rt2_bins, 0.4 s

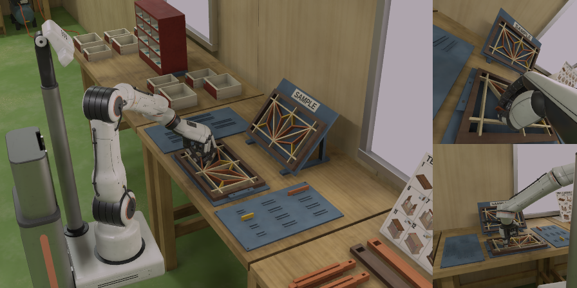R 457 278 28, 10 -3 -99, 96 -27 10, 6, tips 21 52 176, 33 80 178, 9 79 178, -15 61 80, -31 60 72. Base. Camera -160 -1535 1233, 30 80 -51, 93 -36 -2

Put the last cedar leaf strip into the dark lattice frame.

0 128 128 129 128 128 128 241 128 129 128 128 128 128 127 129 128 128 128 128 128 128 128 128 128 128
